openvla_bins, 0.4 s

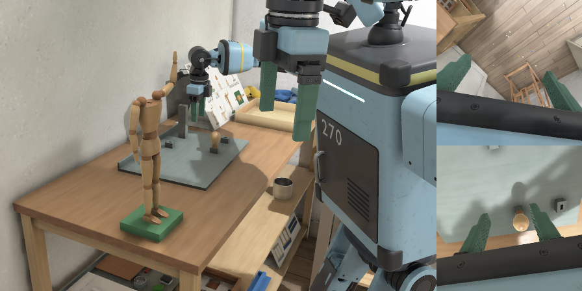R -72 -107 1514, -4 92 39, 33 -35 87, 60. L 88 -40 574, -4 92 38, 25 38 -89, 110. Base. Camera 634, 4 -92 -38

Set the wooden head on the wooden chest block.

172 150 131 127 133 129 140 128 128 128 128 128 128 255 128 128 128
